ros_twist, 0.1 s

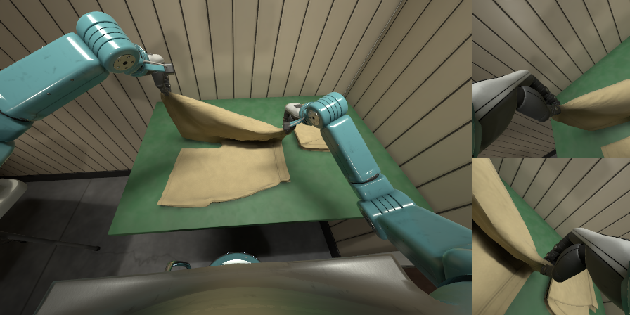R 576 -228 124, 14 0 -99, 99 3 14, 2, tips 15 30 124, 21 46 124, 5 46 125. L 624 186 268, 20 0 -98, -98 -3 -20, 0, tips 15 -36 124, 21 -47 125, 4 -45 124. Base. Head -4 54. Camera 141 -5 551, 58 -4 -81, -7 -100 0

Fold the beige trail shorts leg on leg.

right_twist: {linear: {x: 0.000, y: 0.000, z: 0.000}, angular: {x: 0.00, y: 0.00, z: 0.00}}
right_gripper: {position: 0.000}
right_thumb: {thumb_x: 0.000, thumb_y: 0.000, thumb_z: 0.000}
right_index: {index_x: 0.000, index_y: 0.000, index_z: 0.000}
right_middle: {middle_x: 0.000, middle_y: 0.000, middle_z: 0.000}
left_twist: {linear: {x: 0.000, y: 0.000, z: 0.000}, angular: {x: 0.00, y: 0.00, z: 0.00}}
left_gripper: {position: 0.000}
left_thumb: {thumb_x: 0.000, thumb_y: 0.000, thumb_z: 0.000}
left_index: {index_x: 0.000, index_y: 0.000, index_z: 0.000}
left_middle: {middle_x: 0.000, middle_y: 0.000, middle_z: 0.000}
cmd_vel: {linear: {x: 0.000, y: 0.000}, angular: {z: 0.00}}
head: {pan: 0.00, tilt: 0.00}
